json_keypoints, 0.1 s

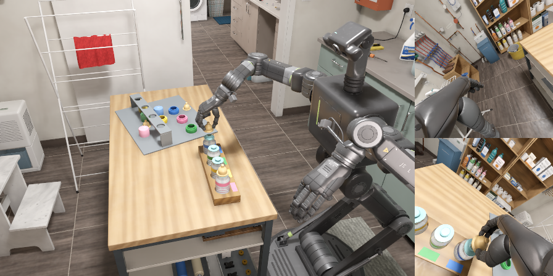R 470 -275 169, 0 -1 -100, 100 -7 0, 27, tips 15 25 124, 24 67 126, 6 68 125, -11 42 56, -22 42 51. L 349 396 317, 0 0 -100, -97 -25 0, 96, tips 15 12 123, 21 -106 124, 4 -106 125, -13 -107 122, -28 -104 102. Base. Camera 738 960 950, -17 -81 -55, -98 22 -2
{"right": {"points": [469.8, -273.9, 288.6, 446.3, -272.9, 168.5, 493.5, -276.4, 168.6], "thumb": [14.8, 25.4, 124.2], "index": [24.1, 67.2, 125.5], "middle": [6.1, 68.3, 125.2], "ring": [-10.5, 42.3, 56.0], "little": [-22.2, 41.7, 50.7]}, "left": {"points": [348.7, 396.1, 437.3, 292.8, 381.9, 317.1, 405.3, 410.4, 317.5], "thumb": [15.1, 12.0, 123.1], "index": [21.1, -105.7, 124.2], "middle": [4.0, -106.2, 125.3], "ring": [-12.5, -106.9, 121.5], "little": [-28.1, -104.4, 102.2]}, "base": [0.0, 0.0, 0.000]}

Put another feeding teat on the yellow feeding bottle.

{"right": {"points": [471.6, -203.0, 297.9, 455.9, -204.1, 177.8, 488.3, -202.6, 177.9], "thumb": [16.1, 36.7, 121.5], "index": [23.0, 62.3, 124.3], "middle": [6.0, 63.1, 123.7], "ring": [-10.8, 42.5, 55.8], "little": [-21.7, 41.7, 51.0]}, "left": {"points": [348.9, 396.6, 437.0, 293.0, 382.2, 316.9, 405.5, 410.6, 317.2]}, "base": [0.1, -0.1, 0.000]}
